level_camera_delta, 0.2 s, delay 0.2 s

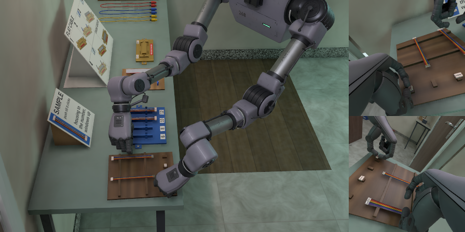R -147 1089 1176, 14 99 1, -10 2 -99, 8, tips 15 30 108, 22 63 110, 5 44 74, -11 40 66, -27 37 59. L -12 1127 1030, 1 96 29, 96 -9 26, 0, tips 15 -36 108, 21 -53 109, 5 -45 64, -12 -42 57, -27 -39 53. Base. Camera 1146, 0 62 78, 100 -1 0

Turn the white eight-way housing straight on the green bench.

R500500500500500500499t500500500i500500500m500500500r500500500l500500500 L497498503473500498501t501496498i500504498m500500501r500501501l500500500 B500500500
